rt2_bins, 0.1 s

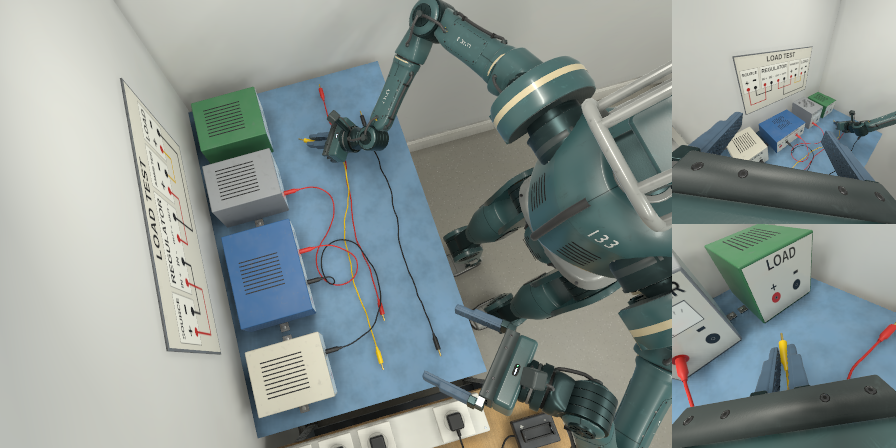R 421 -523 59, 60 -56 -56, -67 -74 3, 11. L 425 100 496, 58 -75 -30, -81 -56 -18, 110. Base. Camera 560 69 1291, -7 -27 -96, -90 43 -5

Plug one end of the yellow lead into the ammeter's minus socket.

0 133 135 129 129 129 142 255 128 128 128 128 128 128 0 128 128 128
